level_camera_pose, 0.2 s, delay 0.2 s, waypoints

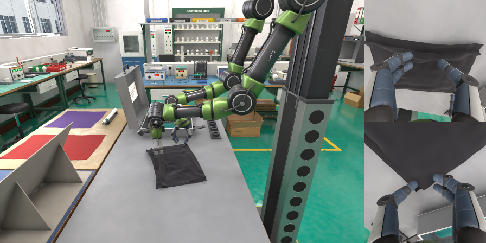R -9 590 1123, -7 100 -1, -96 -6 28, 31, tips 0 -25 146, 12 24 147, -12 24 147. L -126 547 931, 0 100 1, -29 0 96, 51, tips 0 35 146, 12 -33 147, -12 -33 147. Base. Camera 634, 0 39 92, 100 1 0
R498648531493600499404494528031t500500500i500500500m500500500 L468637483500600501471500596051t500500500i500500500m500500500 B500500500

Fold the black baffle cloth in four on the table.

R501639522482598497405483525041t500493500i500507500m500507500 L469637483500600500472500596051t500501500m500501500 B500501500
